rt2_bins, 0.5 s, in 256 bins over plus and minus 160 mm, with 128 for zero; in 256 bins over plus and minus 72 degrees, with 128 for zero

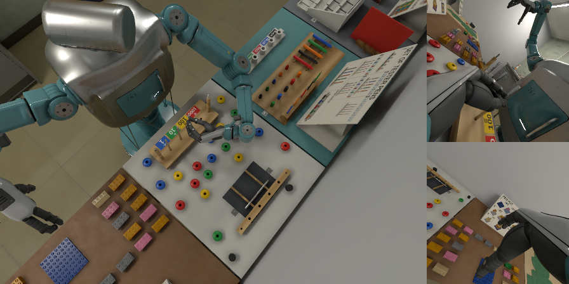R 394 -408 1218, 0 0 -100, 100 0 0, 96, tips 15 -12 123, 21 106 124, 4 106 125. L 372 66 938, -99 -13 -1, -13 99 8, 2, tips 15 -38 125, 24 -53 126, 5 -56 125. Base. Camera 709 -135 1882, -22 21 -95, 68 73 1

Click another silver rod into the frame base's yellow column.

0 128 128 128 128 128 128 0 128 128 128 128 128 128 128 128 128 128 128 113 128 128 128 255 128 128 128 128 129 128 128 128 128 128 128 128
